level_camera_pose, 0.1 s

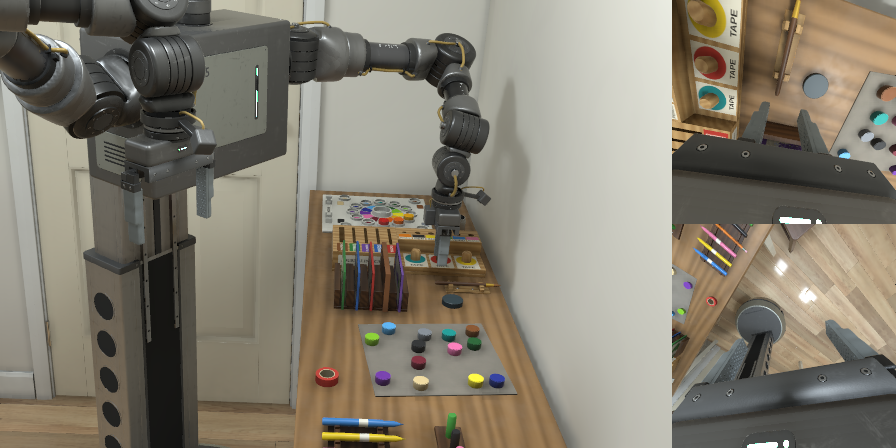R -198 427 990, 0 100 0, -59 0 -81, 110. L 269 742 1597, 0 100 0, 2 0 -100, 40. Base. Camera 833, 2 39 92, 100 -5 0
R450607497500600500441500419110 L567685649500600500502500400040 B500500500

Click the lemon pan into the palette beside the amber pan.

L569685636500600500502500400040
